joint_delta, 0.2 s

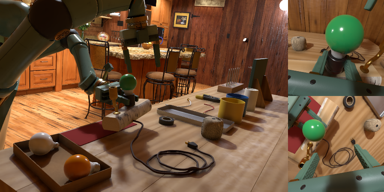R joints -12 142 57 80 158 -115 165, 597 -285 243, 25 -5 -97, 96 -7 25, 86. L joints 142 -7 -123 96 153 44 130, 581 -239 119, 51 -86 -8, -86 -50 -10, 38. Torso joints 120. Camera 267 -1060 345, 39 89 -23, 92 -38 11

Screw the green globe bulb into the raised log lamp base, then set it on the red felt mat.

R526461483520503482488500 L510530510574502499502462
